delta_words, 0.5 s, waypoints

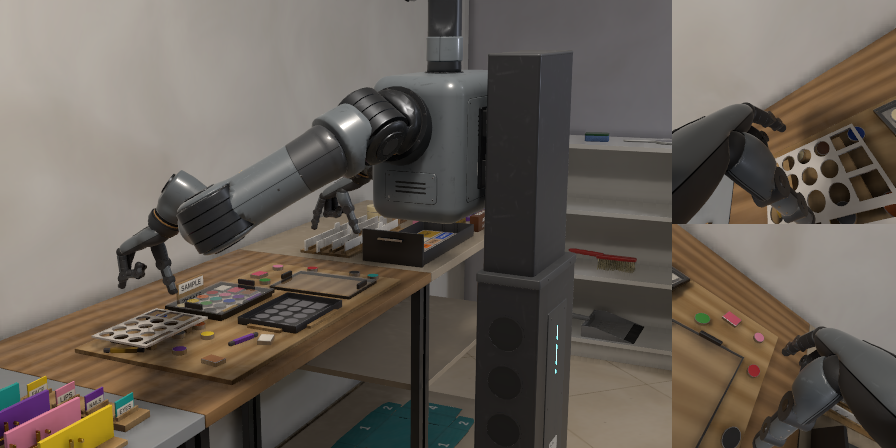R -6 481 2188, 1 100 1, -82 1 58, 71, tips 17 -13 122, 29 105 124, 6 44 75, -13 40 66. L -385 495 1720, 0 100 1, 96 0 -29, 71, tips 17 13 122, 29 -105 123, 6 -44 75, -13 -40 66. Base. Camera 611, 0 21 98, 100 1 0

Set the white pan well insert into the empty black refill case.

R right 0 tipaway 0 close 31t500521502i498475502m500499500r500499501 L down 45 ccw 1 close 31t500479502i498525502m500500500r500500500 B500500500
